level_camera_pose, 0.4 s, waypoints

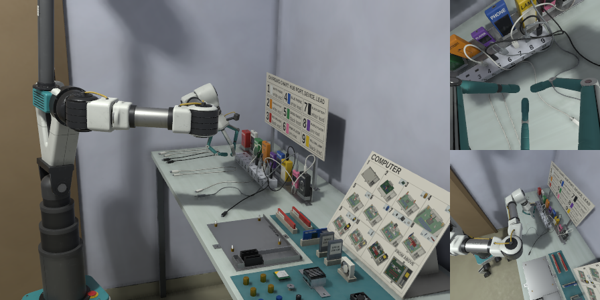R 40 701 2031, 36 93 9, -60 31 -74, 23, tips 0 -18 168, 16 9 168, -16 9 168. Base. Camera 796, 0 31 95, 100 -1 0
R510675758536593509440531426023t500500500i500500500m500500500 B500500500

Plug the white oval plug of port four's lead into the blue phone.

R492693735500600500458500409023t500499500i500501500
